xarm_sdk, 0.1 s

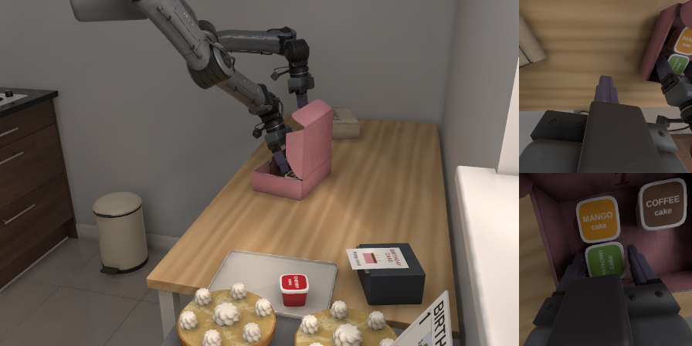R 482 43 37, 32 -28 -91, -65 -76 0, 71. L 573 212 163, 11 -9 -99, -64 -77 0, 0. Base. Camera 110 -1399 648, 17 90 -39, 98 -19 -2
right.set_servo_cartesian([481.8, 42.7, 37.4, 179.9, -25.1, -40.4])
right.set_gripper_position(639)
left.set_servo_cartesian([572.7, 211.6, 163.2, -179.8, -8.5, -39.8])
left.set_gripper_position(0)
base.move(0.0, 0.0, 0.0)

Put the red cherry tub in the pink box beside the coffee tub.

right.set_servo_cartesian([478.0, 45.9, 52.4, 179.9, -25.1, -40.4])
left.set_servo_cartesian([572.8, 211.6, 163.3, -179.8, -8.4, -39.8])
left.set_gripper_position(1)
base.move(0.2, -0.1, 0.0)
